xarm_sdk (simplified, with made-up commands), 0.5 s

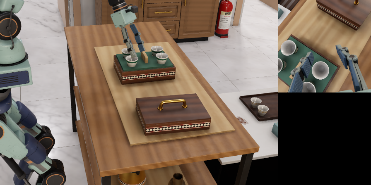R 556 -48 180, 27 -41 -87, -77 -63 6, 66. Base. Camera -19 -1404 897, 34 77 -54, 93 -38 4
arm.set_servo_cartesian([556.3, -48.0, 179.8, 176.2, -29.4, -48.7])
arm.set_gripper_position(409)
base.move(0.0, 0.0, 0.0)

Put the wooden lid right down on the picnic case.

arm.set_servo_cartesian([570.2, -169.2, 168.2, 175.1, -17.1, -32.5])
